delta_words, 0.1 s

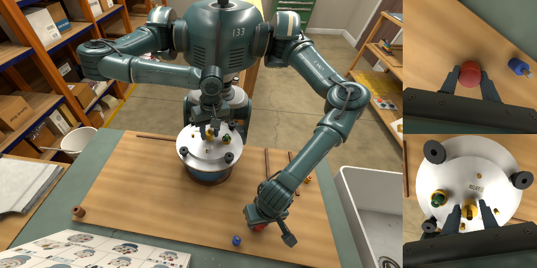R 24 477 435, -1 100 0, -95 -1 -33, 37. L 177 641 195, 1 100 0, -98 1 -17, 40. Base. Camera 676, -1 74 68, 100 1 0

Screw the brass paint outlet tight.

R right 0 ccw 27 L right 0 tipaway 0 close 5
